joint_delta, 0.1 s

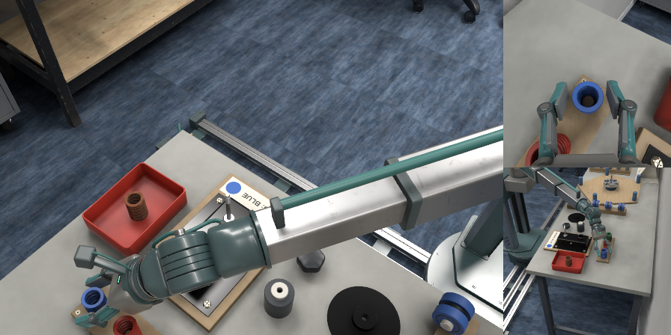R joints 35 84 179 179 -24 -39 -148, 813 -610 47, 43 -62 -66, -82 -58 1, 52. Torso joints 558. Camera 902 -216 782, -49 -38 -78, -61 79 0

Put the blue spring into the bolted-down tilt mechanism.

R501497501501500503500500
